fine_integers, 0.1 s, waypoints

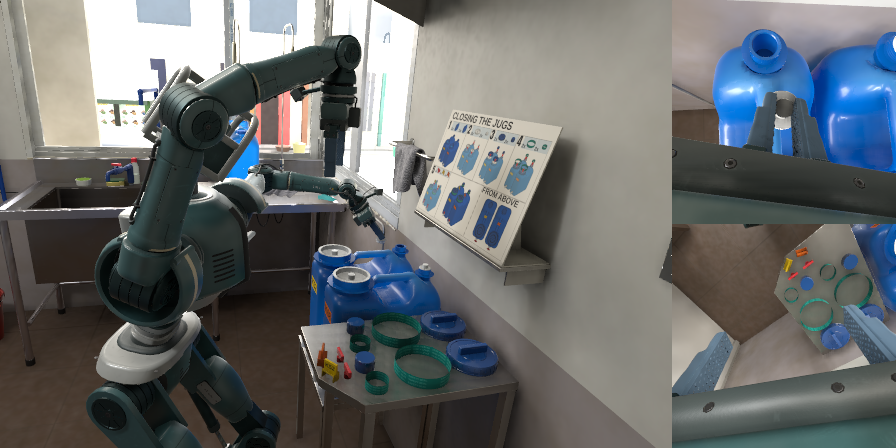R 352 -24 1316, 0 0 -100, 0 100 0, 110. L 448 600 956, 61 10 -78, 16 -99 0, 16. Base. Camera 467 -880 1482, -12 94 -32, 99 14 6
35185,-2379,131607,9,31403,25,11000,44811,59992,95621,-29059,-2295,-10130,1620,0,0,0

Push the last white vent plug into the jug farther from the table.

35180,-2374,131604,10,31411,19,11000,47631,63217,95019,-28721,-3133,-10150,816,40,-11,-2
